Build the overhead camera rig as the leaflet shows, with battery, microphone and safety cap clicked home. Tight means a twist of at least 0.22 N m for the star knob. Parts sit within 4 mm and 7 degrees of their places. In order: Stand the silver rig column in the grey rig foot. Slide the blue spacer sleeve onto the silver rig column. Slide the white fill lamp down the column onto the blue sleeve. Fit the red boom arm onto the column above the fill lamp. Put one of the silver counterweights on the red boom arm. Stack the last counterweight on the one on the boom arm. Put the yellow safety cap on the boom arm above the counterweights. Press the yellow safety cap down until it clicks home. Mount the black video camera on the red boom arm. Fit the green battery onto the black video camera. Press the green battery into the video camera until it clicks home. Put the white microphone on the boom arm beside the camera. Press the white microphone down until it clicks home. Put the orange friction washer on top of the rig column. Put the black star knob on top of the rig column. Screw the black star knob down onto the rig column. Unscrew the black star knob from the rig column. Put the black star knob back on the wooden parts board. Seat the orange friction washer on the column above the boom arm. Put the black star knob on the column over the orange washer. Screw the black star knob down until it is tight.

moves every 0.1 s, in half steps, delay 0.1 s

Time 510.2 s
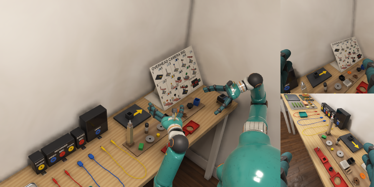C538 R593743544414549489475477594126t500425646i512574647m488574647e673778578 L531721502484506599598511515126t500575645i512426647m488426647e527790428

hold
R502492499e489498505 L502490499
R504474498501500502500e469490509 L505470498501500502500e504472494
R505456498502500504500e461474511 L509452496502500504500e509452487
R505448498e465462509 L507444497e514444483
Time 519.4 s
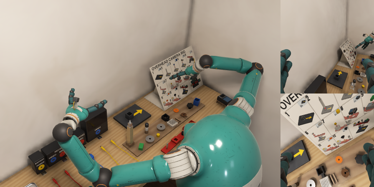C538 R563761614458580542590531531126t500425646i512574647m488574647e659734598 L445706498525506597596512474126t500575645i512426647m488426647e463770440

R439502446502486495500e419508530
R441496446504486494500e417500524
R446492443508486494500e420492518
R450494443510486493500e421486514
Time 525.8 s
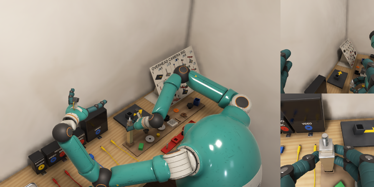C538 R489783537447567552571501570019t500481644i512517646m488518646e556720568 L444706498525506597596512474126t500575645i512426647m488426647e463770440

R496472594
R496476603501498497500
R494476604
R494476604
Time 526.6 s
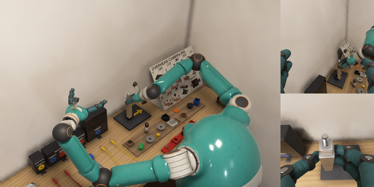C538 R486771579447567552570500571019t500481644i512517646m488518646e578715589 L444706498525506597596512474126t500575645i512426647m488426647e463770440

R500524533
R499520512
hold
hold
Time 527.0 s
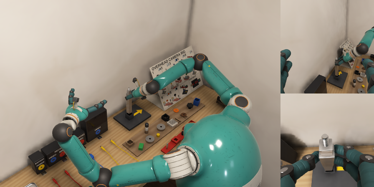C538 R486774588447567552570501571019t500482644i512517646m488518646e581717592 L444707499525507596596512474126t500575645i512426647m488426647e463770440

hold
hold
hold
R503508501
R503518503500502500500
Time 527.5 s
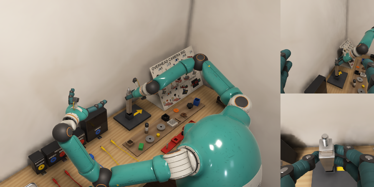C538 R486774589447567552570501571019t500482644i512517646m488518646e581717592 L444707499525506597596512474126t500575645i512426647m488426647e463770440

R503518503
R500514500500502500500
R500518500
R502524499
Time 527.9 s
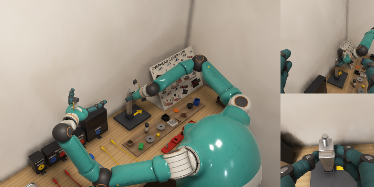C538 R486778589448567553571501570019t500482644i512517646m488518646e580719592 L444707499525506597596512474126t500575645i512426647m488426647e463770440

R501528497
R499530498
R500526500
R500518500
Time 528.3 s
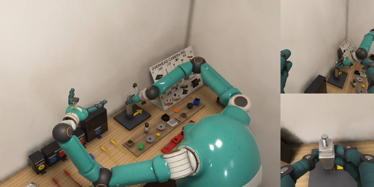C538 R486784589448567553571500570019t500481644i512517646m488518646e579723592 L444707499525506597596512474126t500575645i512426647m488426647e463770440

hold
R501504497
hold
hold
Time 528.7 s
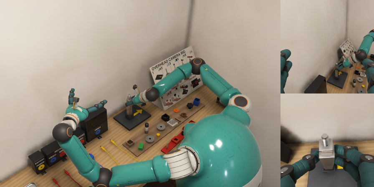C538 R486786589448567553571500570019t500482644i512517646m488518646e579725592 L445706498525506597596512474126t500575645i512426647m488426647e463770440

R500504500t500518492i500485494m500485494
Rt500506498i500495499m500495499
Rt500499500i500501500m500501500
Rt500498500i500502500m500502500
Rt500497500i500503500m500503500
Rt500496500i500504500m500504500
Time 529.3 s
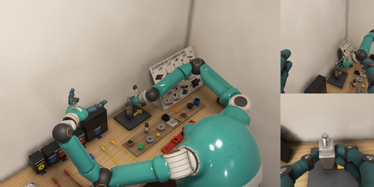C538 R486786589448567553571500570024t500479645i512520646m488520646e579725593 L444707499525507596596512474126t500575645i512426647m488426647e463770440

Rt500493500i500507500m500507500
hold
Rt500496501
hold
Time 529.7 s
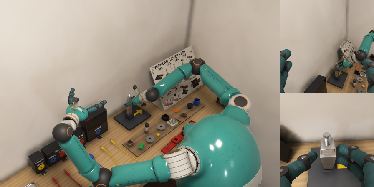C538 R486786589448567553571500570037t500473645i512526646m488526647e579725593 L444706498525506597596512474126t500575645i512426647m488426647e463770440

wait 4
R502498499
R512484488
R527470477t500496500i500504500m500504500
R547464477500506500500t500495500i500505500m500505500e519466503
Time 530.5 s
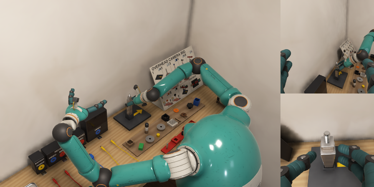C538 R488784587448567553571501570039t500471646i512527646m488527647e579724593 L444707499525506596596512474126t500575645i512426647m488426647e463770440

R562470487500514500500e525468506
R577490511502524499500e530482513
R591510532502530499500e537496519
R596518543500534500500e539504520
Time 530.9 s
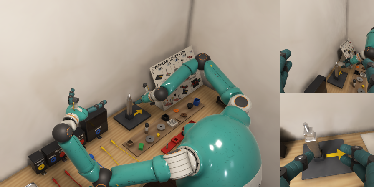C538 R503780587455566560580500560048t500467646i512532646m488532647e585718594 L444707498525506596596512474126t500575645i512426647m488426647e463770440

R597518544500536500500e541504519
R596518543502536499500
R593518542502536499500
R593520542502536499500
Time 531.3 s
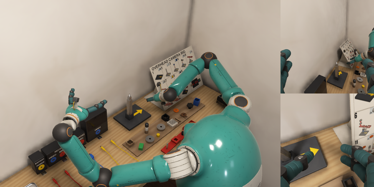C538 R525784597472566570593500537049t500467646i512532646m488532647e594719599 L444706498525506597596512474126t500575645i512426647m488426647e463770440

R594518543500536500500
R595516545500536500500e550504515
R596518543502536499500e551504512
R595518541502536499500e553508511
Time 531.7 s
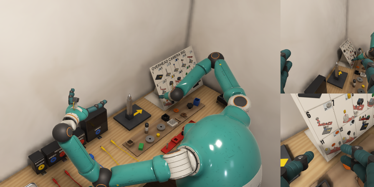C538 R546788606491566575599500511049t500467646i512532646m488532647e605721603 L444707499525507596596512474126t500575645i512426647m488426647e463770440

R594518543502536499500e557508510
R595522545501536497500e559510509
R595516545502534499500e561506503
R594518543502534499500
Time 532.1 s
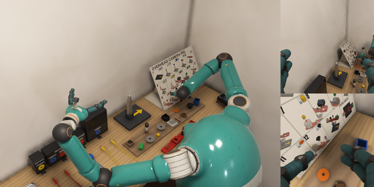C538 R568792616512565575599500484049t500467646i512532646m488532647e618723605 L444707498525506597596512474126t500575645i512426647m488426647e463770440

R594518543500536500500
R592520544500536500500
R583524539502532499500
R558532527502524499500
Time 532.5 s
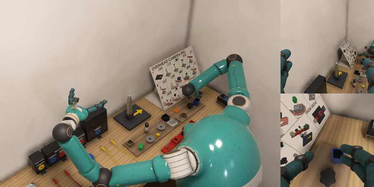C538 R589797626531565570591500459049t500467646i512532646m488532647e632724605 L444706498525506597596512474126t500575645i512426647m488426647e463770440

R528536514500516500500
R509524505
hold
hold
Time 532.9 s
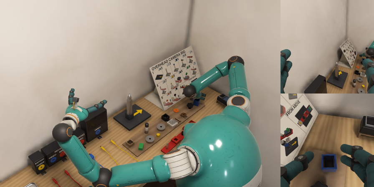C538 R595802628538564566587500450049t500467646i512532646m488532647e635728605 L444707499525506597596512474126t500575645i512426647m488426647e463770440

R499518498
R500538496
R500548496e476520506
R501546497500502500500
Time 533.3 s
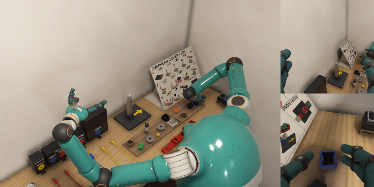C538 R595808628538564566587500450049t500467646i512532646m488532647e634730606 L444707499525507597596512474126t500575645i512426647m488426647e463770440

R499538498
R500528500
R500516500
hold
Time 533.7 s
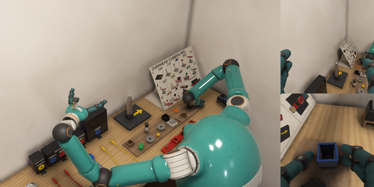C538 R595815628539564566586500449049t500467646i512532646m488532647e630734607 L444706498525506597596512474126t500575645i512426647m488426647e463770440

hold
R500500500t500504500i500496500m500496500
Rt500505500i500495500m500495500
Rt500505500m500495500
Rt500505500i500495500m500495500
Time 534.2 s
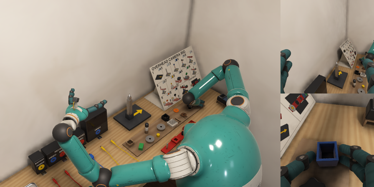C538 R595816628539564566586500449041t500470646i512529646m488529647e630734607 L444707498525506597596512474126t500575645i512426647m488426647e463770440

Rt500505500i500495500m500495500
Rt500505500i500495500m500495500
Rt500505500i500495500m500495500
Rt500501500i500499500m500499500
Rt500507498i500496499m500496499
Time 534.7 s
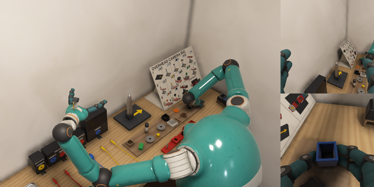C538 R595816628539564566586500449032t500475646i512524647m488524647e630734607 L444707498525506597596512474126t500575645i512426647m488426647e463770440

Rt500513495i500491497m500491497
R500496500t500517493i500488496m500488496
R500476500t500516494i500488496m500488496
R497454499500496500500i500487496m500487496
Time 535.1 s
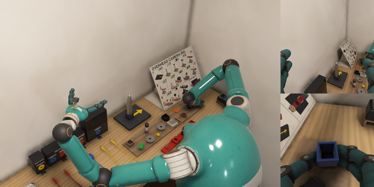C538 R595815628539564566586500449029t500477645i512523646m488523647e630734607 L444707499525506596596512474126t500575645i512426647m488426647e463770440

R478440490500490500500
R455434483500482500500t500516495
R432442476499474498500
R416454470499470498500e452478500
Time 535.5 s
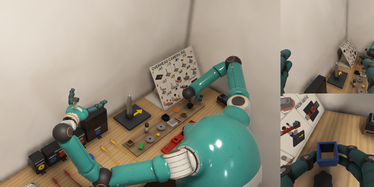C538 R590803626533564569590500456029t500477645i512523646m488523646e631728606 L445706498525506597596512474126t500575645i512426647m488426647e463770440

R411460468502470499500e443480499
R411460468503470501500e446482496
R411462468500470500500e450482496
R411462468498470501500e448480492
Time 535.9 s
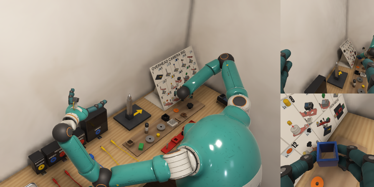C538 R568792618515564576598500481029t500477645i512523646m488523646e620724605 L444706498525506597596512474126t500575645i512426647m488426647e463770440

R411462468500470500500
R409458468500468500500
R411460468500468500500
R412462469500470500500
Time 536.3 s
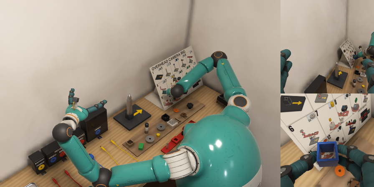C538 R548784611497564577600500504029t500477645i512523646m488523646e609720603 L444706498525506597596512474126t500575645i512426647m488426647e463770440

R412460469501470502500
R411460468499468503500e463478481
R411460468498468501500e462476480
R411460468500468500500
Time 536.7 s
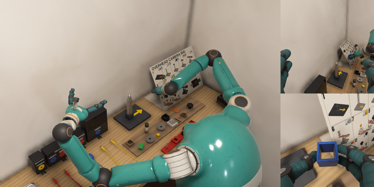C538 R530776604481564574597500524029t500477645i512523646m488523646e600716600 L444707499525506597596512474126t500575645i512426647m488426647e463770440

R412464469500470500500
R410460470501470502500
R409460468500468500500
R412462469500468500500
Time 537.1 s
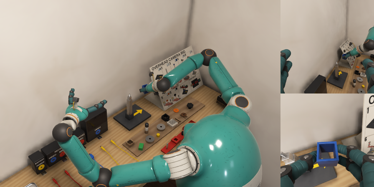C538 R508766596463564567588500548029t500477645i512523646m488523646e592712596 L444707499525506597596512474126t500575645i512426647m488426647e463770440

R414462470499470503500
R420470472498472501500e472492482
R443494480500476500500e480500489
R469518490501484502500e491512500
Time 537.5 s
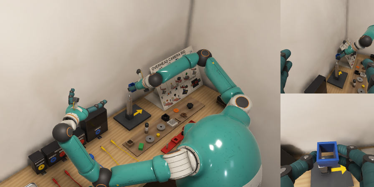C538 R491759590451565558576501565029t500477645i512523646m488523646e585710592 L444707499525507597596512474126t500575645i512426647m488426647e463770440

R489522496501492502500
hold
hold
hold
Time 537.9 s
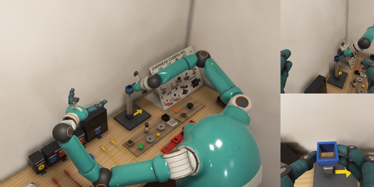C538 R487762589446564555571500570029t500477645i512523646m488523646e583712591 L444706498525506597596512474126t500575645i512426647m488426647e463770440

R500520500499500498500
R498540501
R498550501
R500548500
R501538497
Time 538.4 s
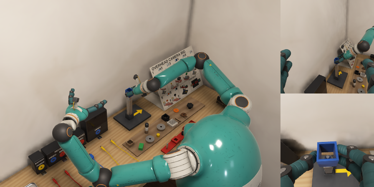C538 R487768589446565554571500570029t500477645i512523646m488523646e582716592 L444707499525507597596512474126t500575645i512426647m488426647e463770440

R502526499
R500524500
R500532500
R500544500
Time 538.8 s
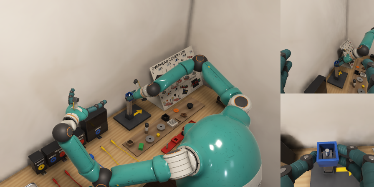C538 R487775589446564555571500570029t500477645i512523646m488523646e581720593 L444706498525506597596512474126t500575645i512426647m488426647e463770440

R499554498
R499558498e488528499
R499556498
R500556500
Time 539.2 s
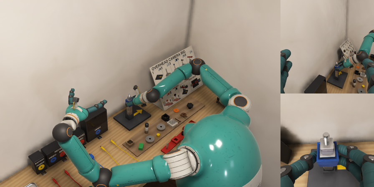C538 R487786589447565554571500570029t500477645i512523646m488523646e579726593 L444707499525507597596512474126t500575645i512426647m488426647e463770440

R499556498
R499550498
R499542498
R499530498
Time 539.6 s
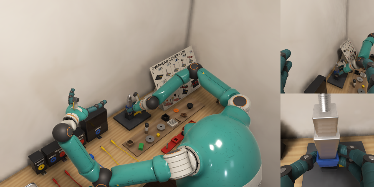C538 R486798589447564555572500570029t500477645i512523646m488523646e577733592 L444707499525507597596512474126t500575645i512426647m488426647e463770440

R499520498
R499512498
hold
hold
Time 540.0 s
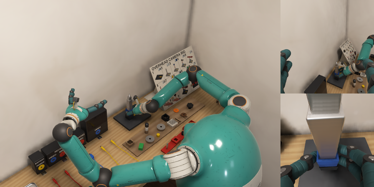C538 R486804589447564555572500570029t500478645i512523646m488523646e576737592 L444706499525506597596512474126t500575645i512426647m488426647e463770440

hold
Rt500508498i500493498m500493498
Rt500499500i500499500m500499500
Rt500498500i500501500m500501500
Rt500497500i500502500m500502500
Rt500497500i500503500m500503500
Rt500492500i500507500m500507500
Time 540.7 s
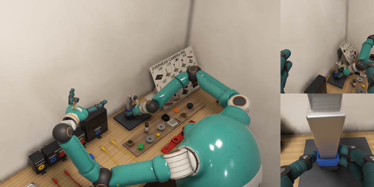C538 R486804589447564555571500570034t500475645i512526647m488525647e576737592 L444707499525507596596512474126t500575645i512426647m488426647e463770440

Ri500507500m500507500
Ri500504500m500504500
hold
Rt500499500
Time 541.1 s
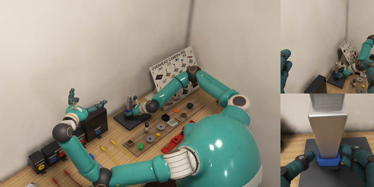C538 R486804589446564555571500570048t500468646i512532647m488532647e576737592 L444706498525506597596512474126t500575645i512426647m488426647e463770440

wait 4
R508492494
R520476480
R531464471t500498500i500501500m500501500
R543458468499500498500e516462506
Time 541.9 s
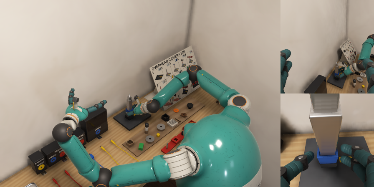C538 R488802587446564555571500570048t500467646i512532647m488532647e577735593 L444707499525506597596512474126t500575645i512426647m488426647e463770440

R560468477496500495500e531462515
R582484496491502491500m500501500
R598502513488504488500
R604506521488502488500
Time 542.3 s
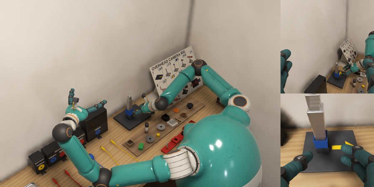C538 R499795582448567553571500570050t500466645i512533647m488533647e584728596 L444707498525506597596512474126t500575645i512426647m488426647e463770440

R605510523486502489500
R605512523485502487500e595482525
R604512521487502486500e593482517
R599512519488504488500e593486511
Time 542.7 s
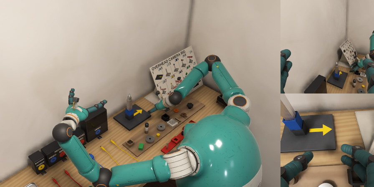C538 R522797586455576547572500569051t500465645i512533647m488533647e604725603 L444707499525506596596512474126t500575645i512426647m488426647e463770440

R580520517489502490500
R548534509492502493500
R520532504496502495500
R503516503
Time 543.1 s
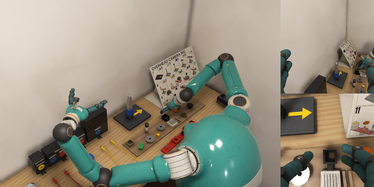C538 R542802590462583541573500568051t500465645i512533647m488533647e620724605 L445706498525506597596512474126t500575645i512426647m488426647e463770440

R500504500499500498500
hold
R500500500
R498508501
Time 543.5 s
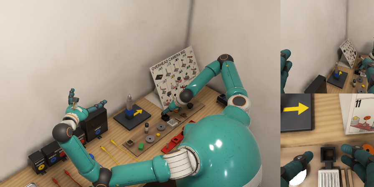C538 R542805590463584540574500568051t500465645i512533647m488533647e620725606 L444707498525506597596512474126t500575645i512426647m488426647e463770440

R498526501
R499540503500502500500
R499544503501502502500
R498540501
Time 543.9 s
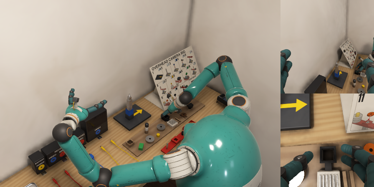C538 R542810591464584540574500567051t500465645i512533647m488533647e618729606 L444707498525506597596512474126t500575645i512426647m488426647e463770440

R500532500e490516502
R500520500t500505500i500495500m500495500
R500508500
Rt500505500i500495500m500495500
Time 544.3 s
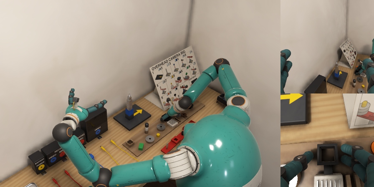C538 R542816591464584541574500567051t500466645i512533647m488533647e616733607 L444707499525507597596512474126t500575645i512426647m488426647e463770440

Rt500505500i500495500m500495500
Rt500505500i500495500m500495500
Rt500505500i500495500m500494500
Rt500505500i500495500
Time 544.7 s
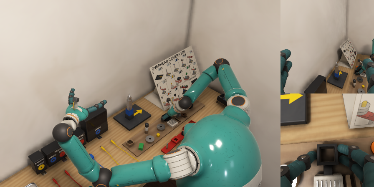C538 R542817591464584541574500567037t500473646i512526647m488529647e616733607 L444706498525506597596512474126t500575645i512426647m488426647e463770440

Rt500500499i500499500m500494500
Rt500499500m500494500
Rm500494500
Rm500494499
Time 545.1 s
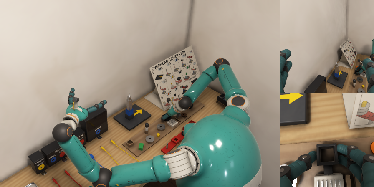C538 R542816591464584541574499567035t500473646i512525647m488525647e616733607 L444707498525506597596512474126t500575645i512426647m488426647e463770440

Rt500505499i500496499m500496499
Rt500513496i500490497m500491497
Rt500521492i500484495m500485495
R500490500t500522491i500483494m500483494
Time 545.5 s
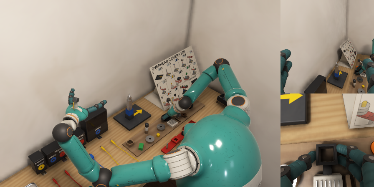C538 R542816591464584541574499567033t500474646i512524647m488524647e616733607 L444707498525506597596512474126t500575645i512426647m488426647e463770440

R500468500498496501500t500521492i500483494m500483494
R496440502500486500500t500518494i500485495m500485495
R496418502500472500500t500514496i500488497m500488497
R483412501500460500500t500516495i500486496m500486496
